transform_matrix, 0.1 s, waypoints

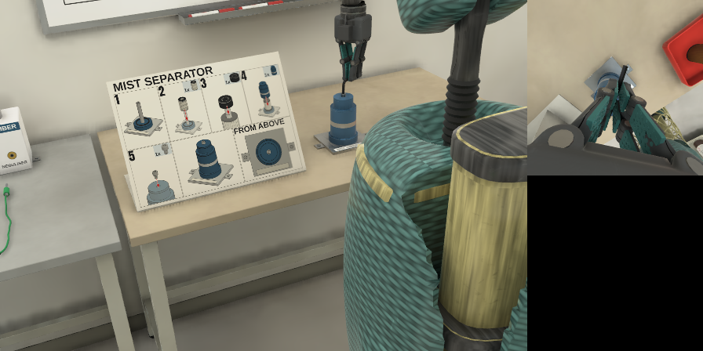R 701 -175 181, -5 3 -100, -84 -54 2, 5. Base. Camera -585 515 700, 83 -27 -49, -35 -94 -6
matrix: 0.536 -0.843 -0.045 0.701 -0.843 -0.538 0.027 -0.175 -0.047 0.024 -0.999 0.181; gripper: 0.005
base: 0.000 0.000 0.000

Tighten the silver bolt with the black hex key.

matrix: 0.368 -0.929 -0.043 0.693 -0.929 -0.369 0.027 -0.178 -0.041 0.030 -0.999 0.177; gripper: 0.000
base: 0.000 0.000 -0.001
